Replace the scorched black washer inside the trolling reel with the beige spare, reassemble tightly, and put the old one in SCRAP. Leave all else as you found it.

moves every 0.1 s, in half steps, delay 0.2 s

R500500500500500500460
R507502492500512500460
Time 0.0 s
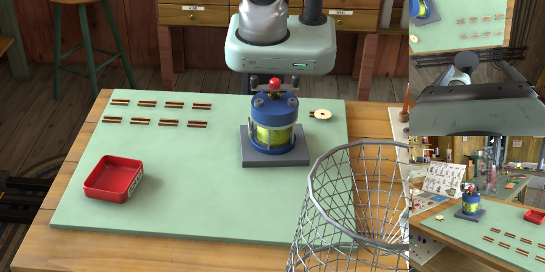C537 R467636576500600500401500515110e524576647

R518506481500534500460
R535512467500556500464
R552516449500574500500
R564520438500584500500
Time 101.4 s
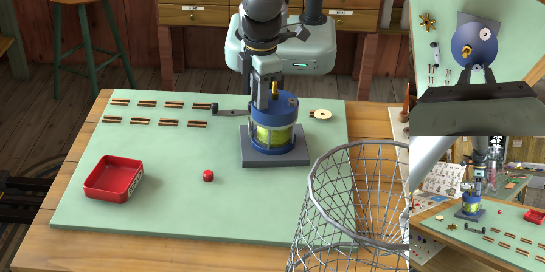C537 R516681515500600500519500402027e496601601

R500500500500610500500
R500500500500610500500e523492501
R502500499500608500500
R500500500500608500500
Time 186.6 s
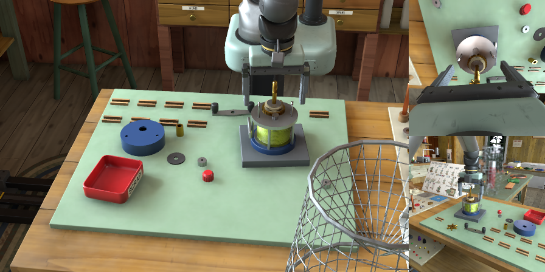C537 R525683522500600500400500500110e512593605

R500432500
R491438502
R472454503
R445474503
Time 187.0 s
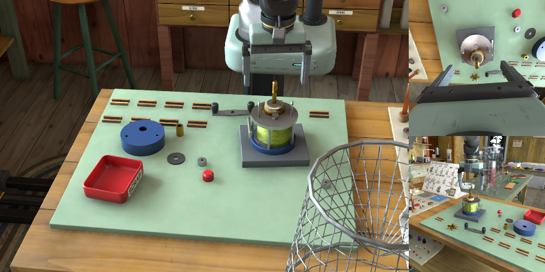C537 R525671522500600500400500500110e513590608

R422496506
R408516506
R403528507
R403532507
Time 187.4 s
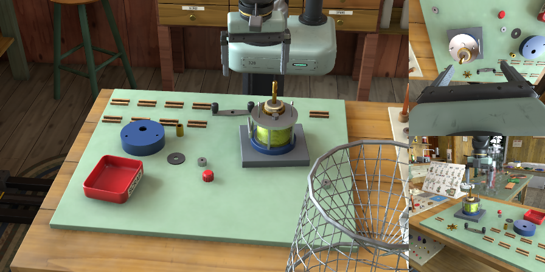C537 R508668523500600500400500500110e509590611

R405536506
R408540506e455518493
R409544505e454522495
R409546505
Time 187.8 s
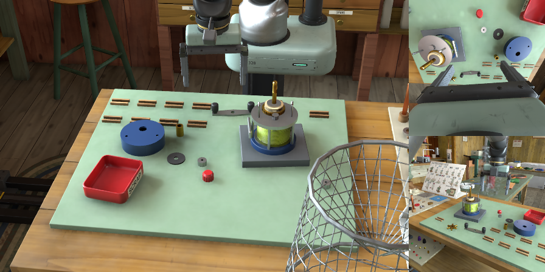C537 R490674524500600500400500500110e503592611

R412548506
R413550507
R413554507
R419558505
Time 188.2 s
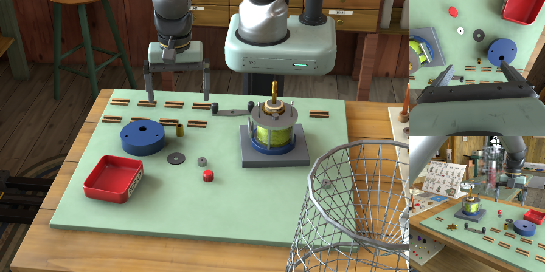C537 R470685525500600500400500500110e493597609

R426562505
R445558503
R467548502
R486530501
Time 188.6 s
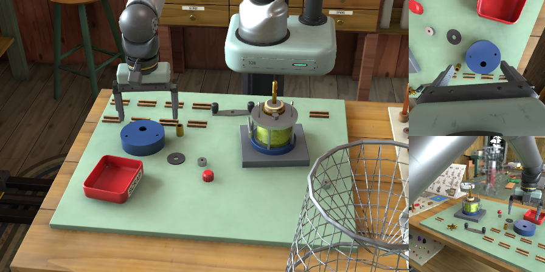C537 R453698527500600500400500500110e484605606

R496512501
hold
hold
hold
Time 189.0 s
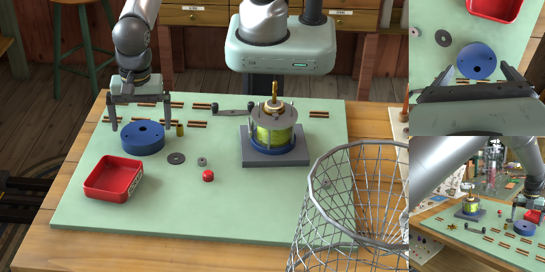C537 R450703527500600500400500500110e480609604

R500506500
R500516500
R500528500
R500534500
R502528499
